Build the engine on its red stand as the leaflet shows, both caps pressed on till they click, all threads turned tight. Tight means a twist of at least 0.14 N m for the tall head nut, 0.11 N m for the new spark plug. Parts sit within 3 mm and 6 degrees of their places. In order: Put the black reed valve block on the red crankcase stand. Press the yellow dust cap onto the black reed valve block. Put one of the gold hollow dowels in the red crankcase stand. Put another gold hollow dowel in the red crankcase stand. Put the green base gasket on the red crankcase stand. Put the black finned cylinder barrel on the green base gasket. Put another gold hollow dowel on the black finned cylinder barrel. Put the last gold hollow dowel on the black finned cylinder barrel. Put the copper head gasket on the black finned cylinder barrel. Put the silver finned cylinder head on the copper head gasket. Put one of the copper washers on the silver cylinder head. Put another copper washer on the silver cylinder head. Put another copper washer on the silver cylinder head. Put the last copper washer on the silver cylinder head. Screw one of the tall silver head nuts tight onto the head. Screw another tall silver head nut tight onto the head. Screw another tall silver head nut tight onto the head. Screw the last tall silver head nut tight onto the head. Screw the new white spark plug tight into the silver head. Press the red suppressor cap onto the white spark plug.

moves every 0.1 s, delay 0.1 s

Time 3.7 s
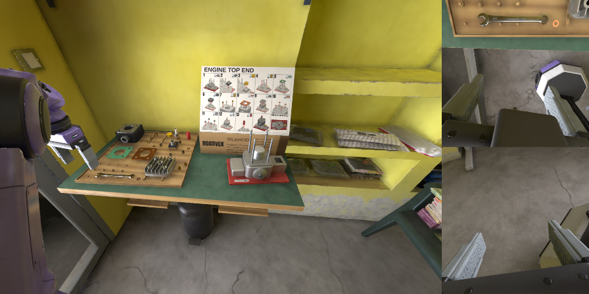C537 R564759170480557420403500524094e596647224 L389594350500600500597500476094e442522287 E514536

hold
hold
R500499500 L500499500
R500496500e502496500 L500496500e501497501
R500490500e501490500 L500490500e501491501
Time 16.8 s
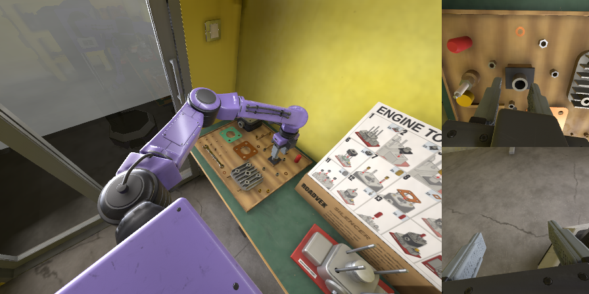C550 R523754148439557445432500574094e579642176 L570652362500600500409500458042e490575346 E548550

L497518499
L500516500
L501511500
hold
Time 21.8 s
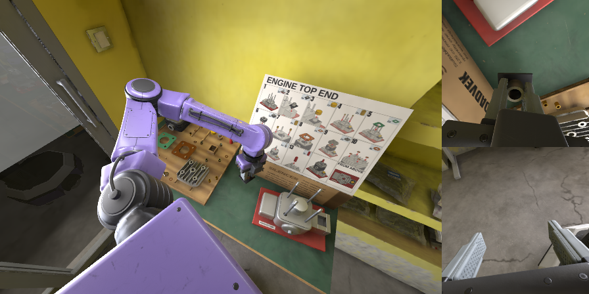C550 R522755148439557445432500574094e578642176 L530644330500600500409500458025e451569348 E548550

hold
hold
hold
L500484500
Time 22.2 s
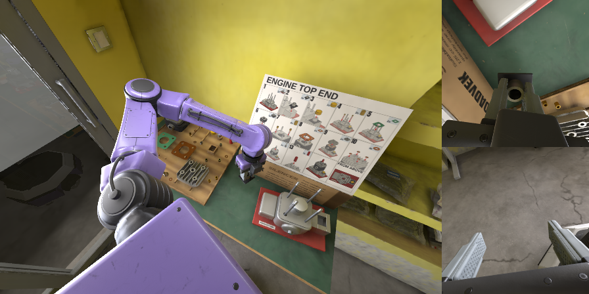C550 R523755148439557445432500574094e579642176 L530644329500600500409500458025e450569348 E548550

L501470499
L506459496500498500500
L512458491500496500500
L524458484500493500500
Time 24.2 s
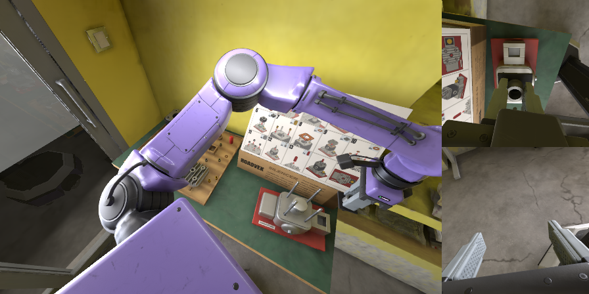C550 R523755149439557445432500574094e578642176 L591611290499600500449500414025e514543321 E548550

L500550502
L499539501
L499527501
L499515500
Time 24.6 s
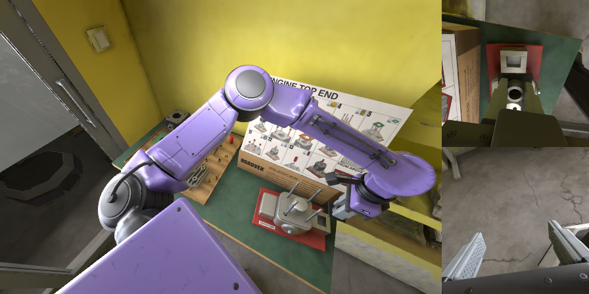C550 R523755148439557445432500574094e578642176 L591628289500600500450500414025e517550322 E548550

hold
hold
hold
hold
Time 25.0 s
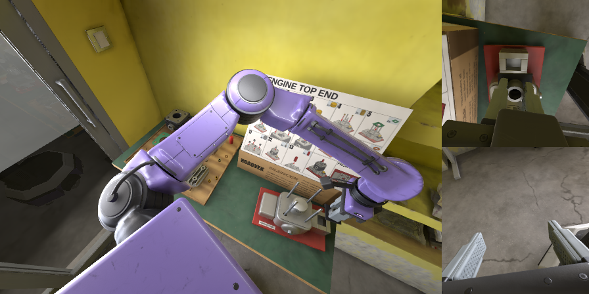C550 R523755148439557445432500574094e578642176 L591631289500600500450500414025e518551322 E548550

L501507501
L502516501
L503529502
L504537502e509522500
L503536502e508523501
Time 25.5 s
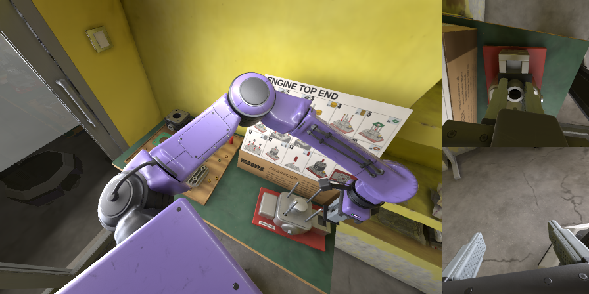C550 R523755148439557445432500574094e578642176 L592636290500600500449500414025e519553322 E548550

L502531502
L501525501
L500522500
L499518500
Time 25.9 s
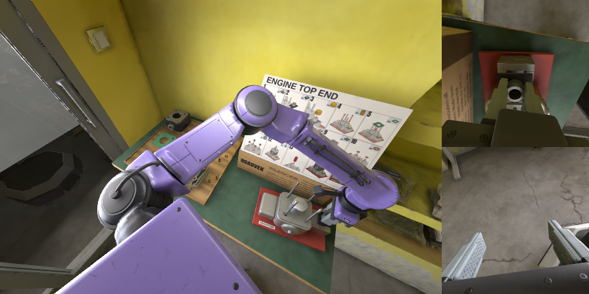C550 R523755148439557445432500574094e578642176 L593646290500600500450500414025e521560322 E548550

L499520500
L499520501
hold
L498518502
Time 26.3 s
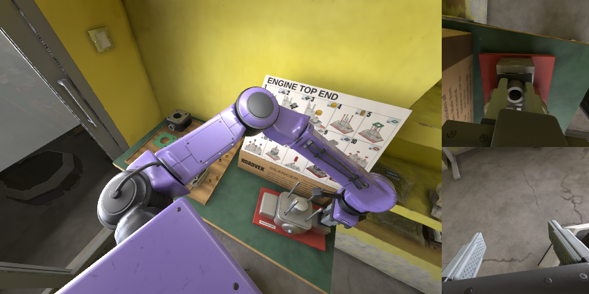C550 R524755149440557445432500574094e579642177 L594647291502600502449503414025e523560322 E548550

hold
hold
hold
L500505501
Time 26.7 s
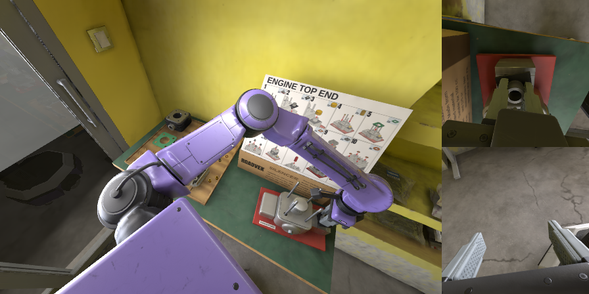C550 R524755149440557445432500574094e579642177 L594649291501600501448501414023e523562322 E548550

L500502501
L500501501
hold
L499501501
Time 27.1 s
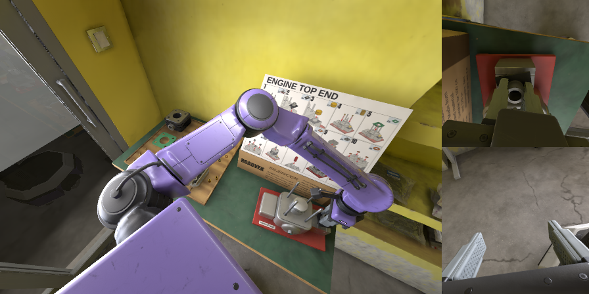C550 R523755149439557445432500574094e579642176 L593649290500600500448501415023e522561321 E548550

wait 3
L499501500
hold
L500501500
hold
hold
L500501501
hold
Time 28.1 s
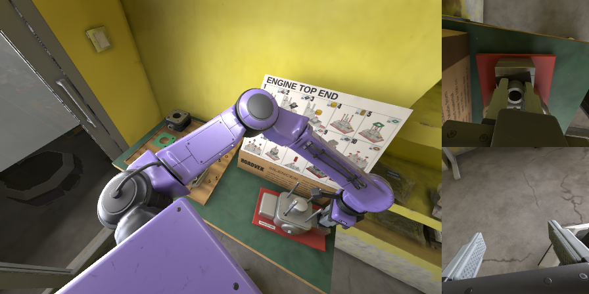C550 R523755148439557445432500574094e578642176 L593649290500600500448500414023e522561321 E548550

hold
L500501502
L499501502
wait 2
L499501501
L499502501
L499504501
L499506501
L500508501
L500510501
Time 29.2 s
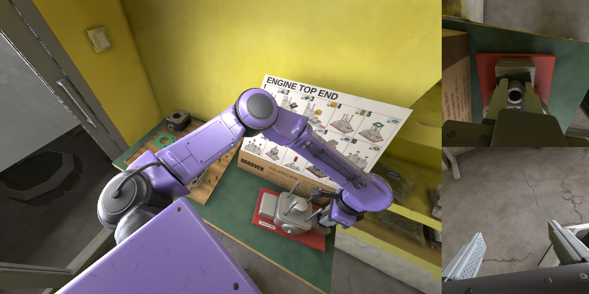C550 R523755149439557445432500574094e579642176 L593649290501600500449500414023e522561322 E548550

hold
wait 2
L499506501
L499502501
L499501501
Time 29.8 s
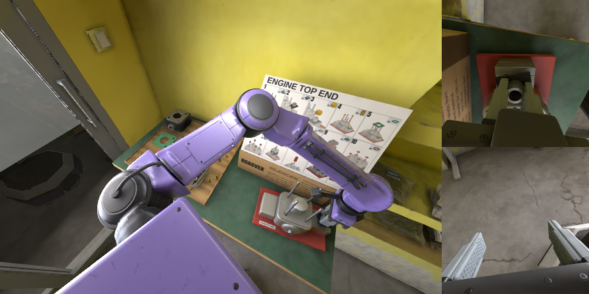C550 R523755149439557445432500574094e579642177 L593649290501600500449501414023e523561322 E548550

L499501502
hold
L498501502
L498501501
hold
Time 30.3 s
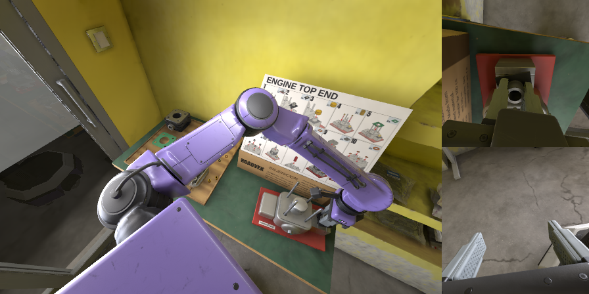C550 R523755149439557445432500574094e578642176 L593649290501600500448500414023e522561322 E548550

L499501500
hold
L500501500
Le501503500
L501501500
L501501501
hold
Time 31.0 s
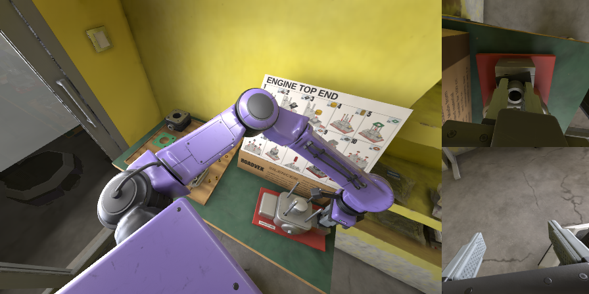C550 R523755148439557445432500574094e578642176 L593649290500600500449500414023e522561321 E548550

L501501502
R500500500 L500501502
hold
L499501502500499500500
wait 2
L499502501
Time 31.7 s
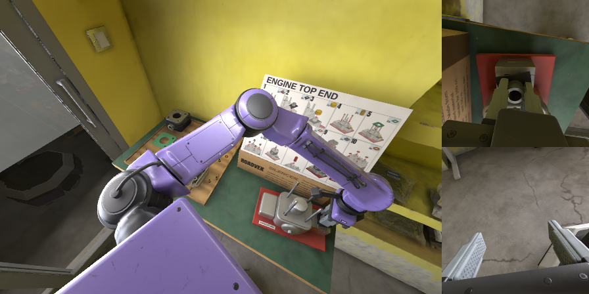C550 R523755149439557445432500574094e578642176 L593649290500600500449500414023e522561322 E548550

L500503501
L500506501
L500508501
L500510501
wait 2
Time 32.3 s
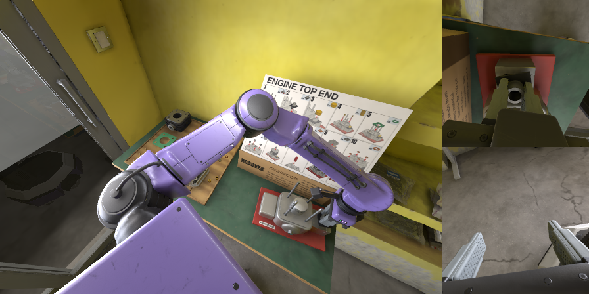C550 R523755149440557445432500574094e579642176 L593649290500600500449500414023e523561322 E548550

hold
L499506501
L499502501
L499501502
hold
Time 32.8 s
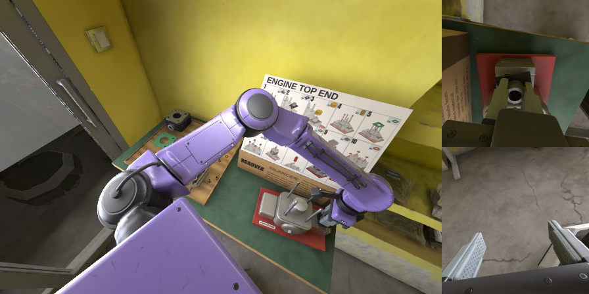C550 R523755149439557445432500574094e578642176 L593649290500600500449500414023e522561321 E548550

hold
L498501502
L498501501
L498501500
hold
L499501499
L500501499
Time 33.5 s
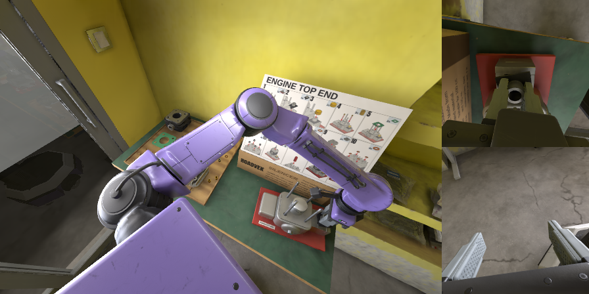C550 R523755148439557445432500574094e578642176 L593649290501600500449500414023e522561321 E548550

L501501499
L501501500
L502501501
L501501502
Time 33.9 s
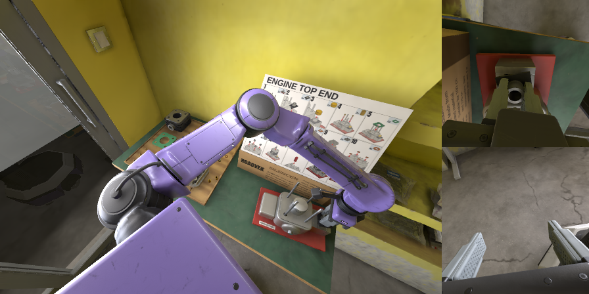C550 R523755148439557445432500574094e579642176 L593649290500600500449500414023e523561321 E548550

hold
hold
L500501503
L499501503
L498501502
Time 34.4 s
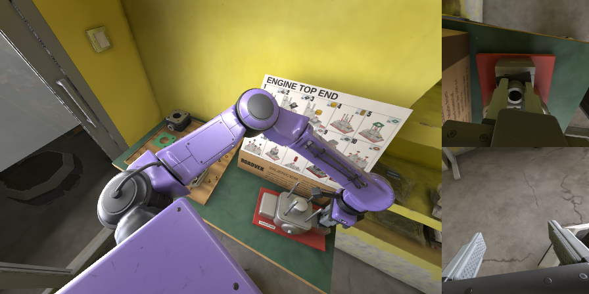C550 R523755149439557445432500574094e579642176 L593649290500600500449500414023e522561321 E548550

hold
L500501501
L500503501e501504500
L500506501e501505500
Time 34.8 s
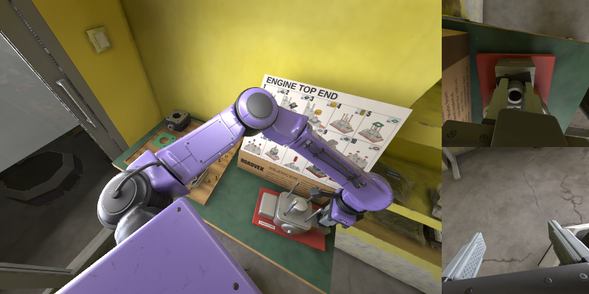C550 R523755149439557445432500574094e578642176 L593649290500600500449500414023e522561322 E548550

L500508501e501507501
L500510501
L500511501
hold
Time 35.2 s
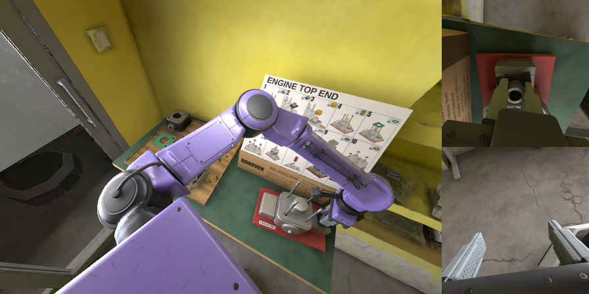C550 R523755149440557445432500574094e579642176 L593649290500600500449500414023e523562322 E548550

hold
L500504501
L500497501500500501500
L500491501500505501500
L499486501500511500500
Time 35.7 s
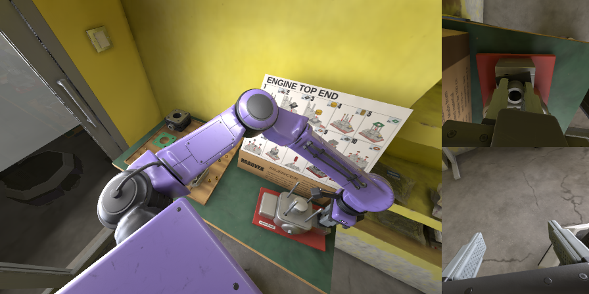C550 R523755148439557445432500574094e578642176 L593649290500600500448500414023e522561321 E548550

L499484501500515500500
L498488501500515499500
L499494500500511500500
hold
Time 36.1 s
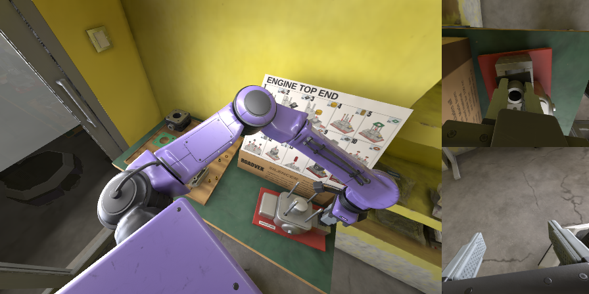C550 R523754148439557445432500574094e579642176 L593645290500600500436500423023e521560322 E548550

hold
hold
hold
L499504500
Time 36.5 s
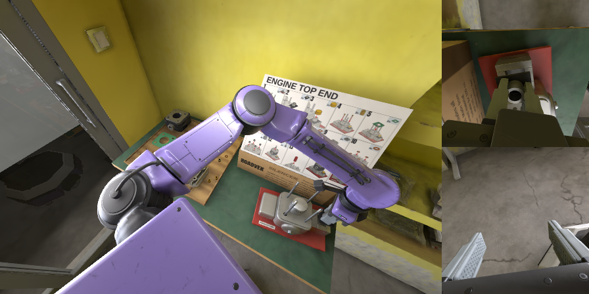C550 R523755148439557445432500574094e578642176 L593644290500600500434500425023e521560322 E548550

L500509500499500500500
L500512500
L500513500e500511503
L499513500
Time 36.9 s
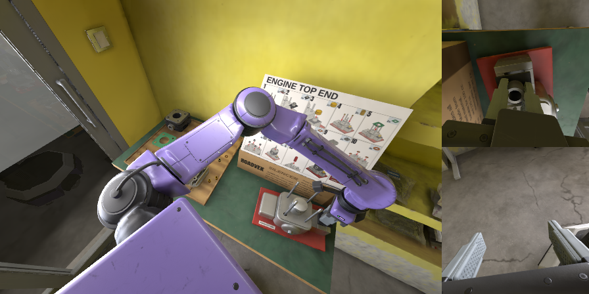C550 R523755148439557445432500574094e578642176 L593647290500600499434499425023e521561322 E548550

L499514500
L500512500
L500509500
L499506500
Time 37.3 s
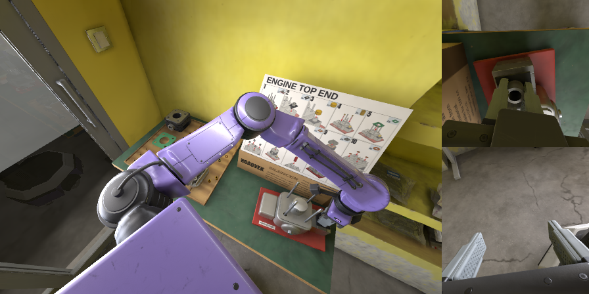C550 R523755148439557445432500574094e578642176 L593651290500600499434500425023e521564323 E548550

L499503500500500500500
hold
hold
hold
L499501500500500500515
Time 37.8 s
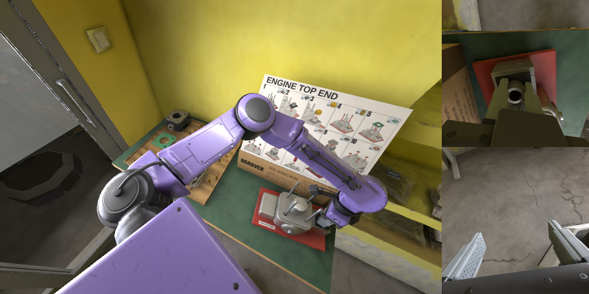C550 R523755148439557445432500574094e578642176 L593652290500600499434500425023e522565323 E548550

hold
hold
hold
hold
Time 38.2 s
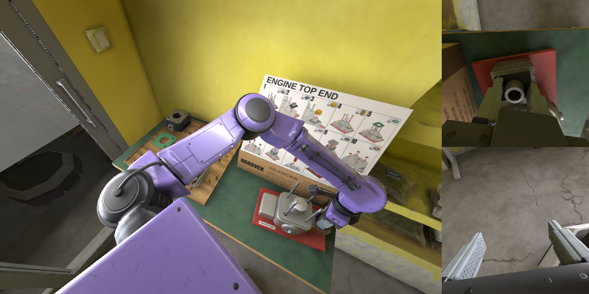C550 R523755148439557445432500574094e578642176 L592652290500600499434500425038e522565323 E548550

hold
L500493500
L500484500
L500467500
L500452500e492477502
L500436500
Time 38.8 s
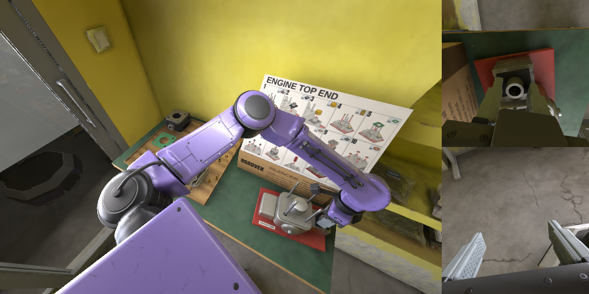C550 R523755148439557445432500574094e578642176 L592648290501600499434500425038e521562323 E548550

L499426501
L494424504e483463500
L487430508e478465504
L473445516500499501500e468471514
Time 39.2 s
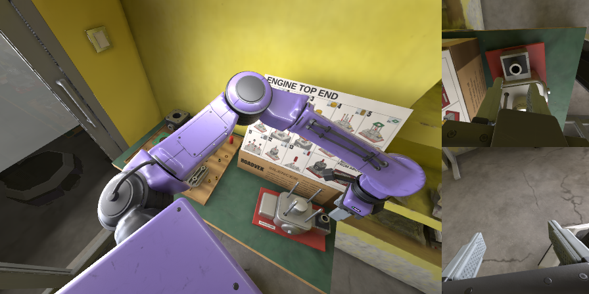C550 R523755148439557445432500574094e578642176 L592627291501600499434500425038e517551323 E548550

L460461526500498501500e458476523
L445478535500497501500e445484532
L436490542500497501500e435490536
L429497545500497501500e428497535
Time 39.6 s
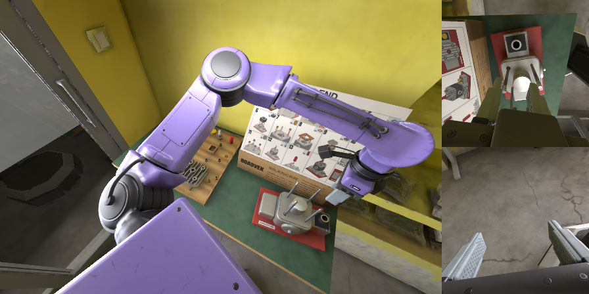C550 R523755148439557445432500574094e578642176 L582612297501600500435500424038e504543330 E548550

L427499546500497501500e423502531
L427500546500497501500e420508526
L427501546500496501500e418512520
L427501546e417520515
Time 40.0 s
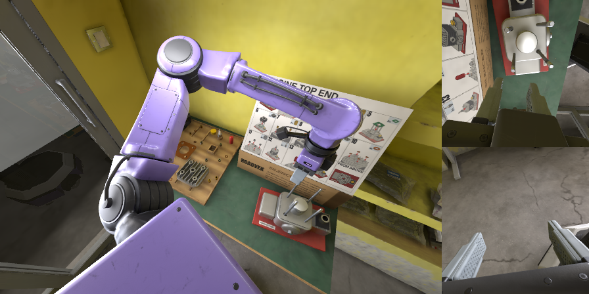C550 R523754148439557445432500574094e579642176 L559610312501600500437501422038e480543340 E548550

L426501546500497501500
L426501546500497502500
L426501546500496502506
L427502546500496502500
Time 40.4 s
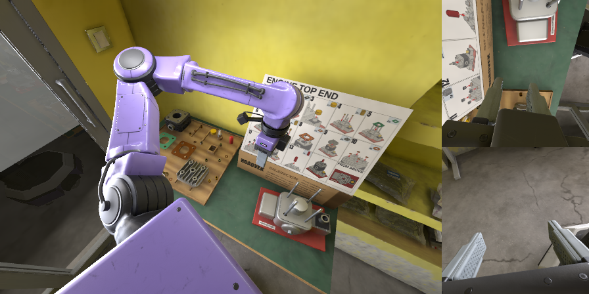C550 R523755148439557445432500574094e578642176 L536610327502600500440501420038e453550344 E548550

L429503546500496501500
L434507548500497501500
L442513552500497501500
L454522557500497502500
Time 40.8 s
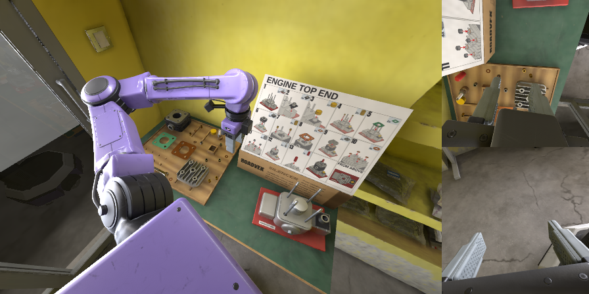C550 R523755148439557445432500574094e579642176 L514611342502600500444501417044e429566339 E548550

L466532563500497502500
L476539567501497502500
L482544570501497502500
L485546572501497501500
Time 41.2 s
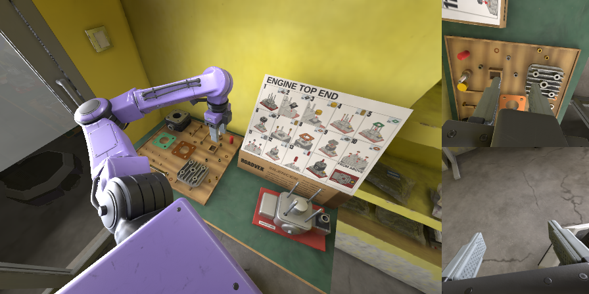C550 R523755148439557445432500574094e579642176 L501619361501600499446500416044e422576335 E548550

L486548573501497501500
L487548573501497500500
L487547573502497500500e531486518
L487546572502497500500
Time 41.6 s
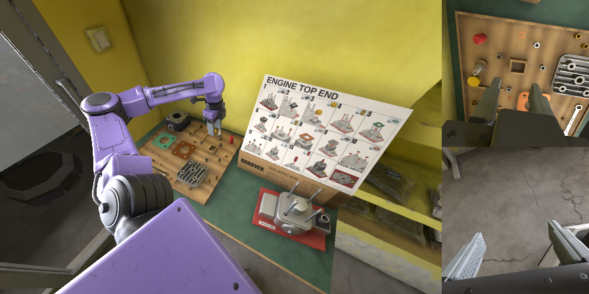C550 R523755148439557445432500574094e579642176 L497634383500600498449498414044e427572338 E548550

L488544568502497500500
L489538559
L492531547
L494529531502499500500
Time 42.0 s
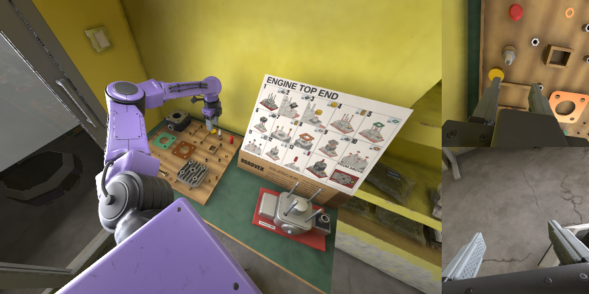C550 R523755148439557445432500574094e578642176 L493648405500600498452498412044e441569345 E548550

L497528518
L498522509
L499513504
hold
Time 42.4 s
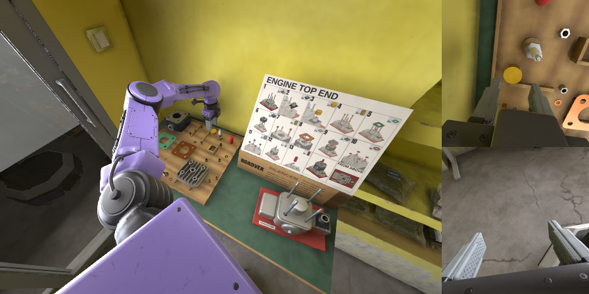C550 R523755148439557445432500574094e578642176 L492657413500600499453499412044e449571348 E548550

hold
L500500500501500500500
hold
hold
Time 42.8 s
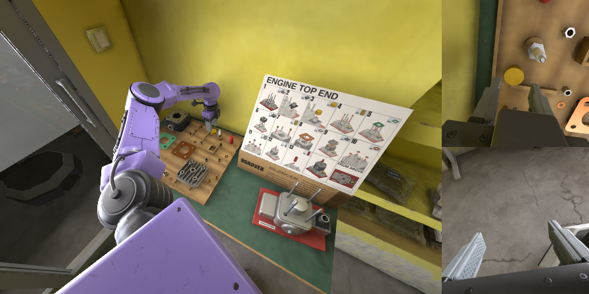C550 R523755148439557445432500574094e578642176 L492658413500600499453499412044e450572348 E548550

hold
L504509499
L507517499
L507522499
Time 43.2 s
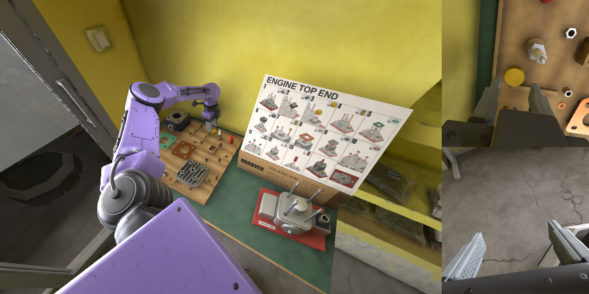C550 R523755148439557445432500574094e579642176 L492659413500600500453500412044e450572348 E548550

L504520500
L502514500
hold
hold
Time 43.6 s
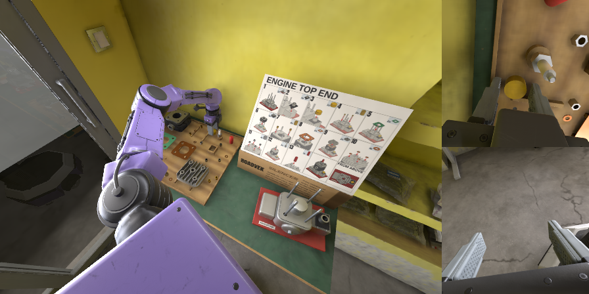C550 R523755148439557445432500574094e578642176 L494665413500600500453500412044e453574349 E548550

hold
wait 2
L500500500500500500460
L500500500500500500460
L500500500500500500460
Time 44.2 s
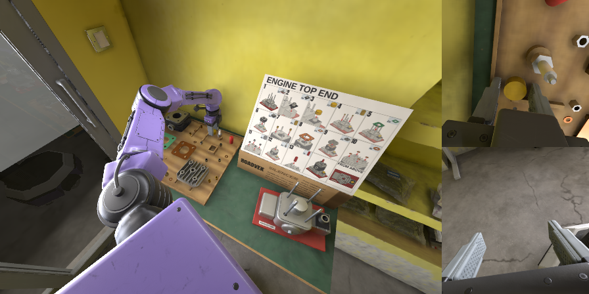C550 R523755148439557445432500574094e578642176 L494665413500600500453500412042e454574349 E548550

L500500500500500500490
L500499500500500500490
L500499500500500500490
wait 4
L500489500
L500476499
